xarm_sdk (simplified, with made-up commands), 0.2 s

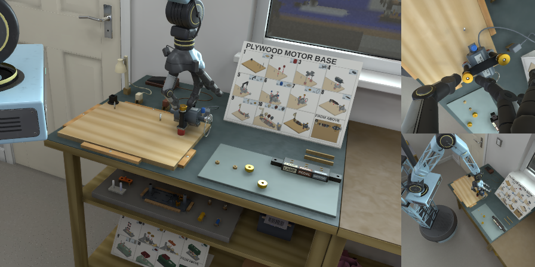R 564 270 125, 5 2 -100, 95 30 6, 29, tips 0 -27 176, 30 124 157, 0 25 178, -30 122 159. Base. Camera 206 -774 615, 33 81 -48, 94 -33 8
arm.set_servo_cartesian([563.9, 269.5, 125.3, 176.7, 0.0, 107.4])
arm.set_gripper_position(163)
arm.move_thumb(0.0, -27.3, 176.1)
arm.move_index(30.3, 124.4, 156.8)
arm.move_middle(0.0, 25.3, 178.5)
arm.move_ring(-30.3, 122.1, 159.3)
base.move(0.0, 0.0, 0.0)

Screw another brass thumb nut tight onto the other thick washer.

arm.set_servo_cartesian([564.7, 270.5, 116.1, 176.8, 0.1, 107.4])
arm.move_thumb(0.0, -27.2, 176.2)
arm.move_index(30.3, 124.2, 157.1)
arm.move_middle(0.0, 25.2, 178.5)
arm.move_ring(-30.3, 125.3, 156.2)
